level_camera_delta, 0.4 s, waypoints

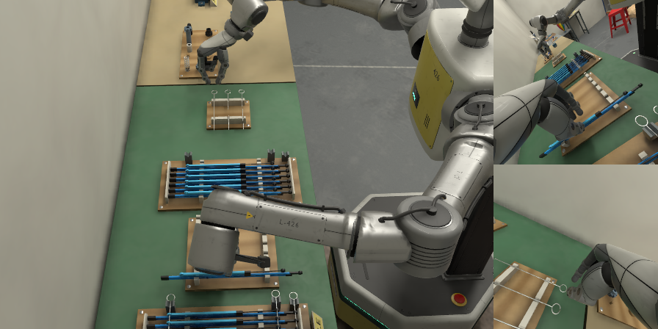R -100 952 1288, -1 98 -21, -100 0 3, 4, tips 16 36 134, 17 65 136, 7 47 80, -11 43 72. L -40 943 641, 0 100 0, 0 0 -100, 13, tips 16 -36 134, 26 -65 135, 7 -65 135, -11 -44 71. Base. Camera 1002, 0 71 70, 100 0 0

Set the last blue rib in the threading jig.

R500500500500500500499t500501499i499500500m500500500r500500500 L501521501t500501500i500499500m500500500r500500500 B500500500
